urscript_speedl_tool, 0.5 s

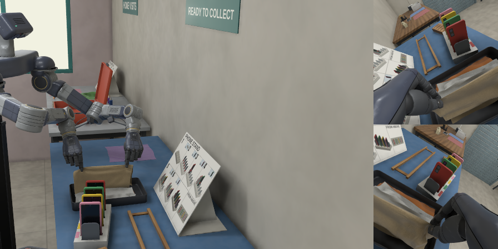R -424 685 1640, 17 98 6, 33 0 -95, 0, tips 15 39 125, 17 53 126, 6 45 63, -10 43 56, -22 41 51. L -238 687 1707, -17 98 -6, -32 0 95, 0, tips 15 -42 126, 16 -54 126, 6 -45 63, -10 -43 56, -22 -42 51. Base. Camera 820, 1 28 96, 100 -4 0

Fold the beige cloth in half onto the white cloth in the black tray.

speedl(in_tool([0.009, -0.027, -0.057, 0.00, 0.00, 0.00]), a=5) # right
rq_move(255) # right
set_thumb([0.000, 0.000, 0.000]) # right
set_index([0.000, 0.000, 0.000]) # right
set_middle([0.000, 0.000, 0.000]) # right
set_ring([0.000, 0.000, 0.000]) # right
set_little([0.000, 0.000, 0.000]) # right
speedl(in_tool([0.010, 0.026, -0.058, 0.00, 0.00, 0.00]), a=5) # left
rq_move(255) # left
set_thumb([0.000, 0.000, 0.000]) # left
set_index([0.000, 0.000, 0.000]) # left
set_middle([0.000, 0.000, 0.000]) # left
set_ring([0.000, 0.000, 0.000]) # left
set_little([0.000, 0.000, 0.000]) # left
set_base([0.000, 0.000, 0.000])
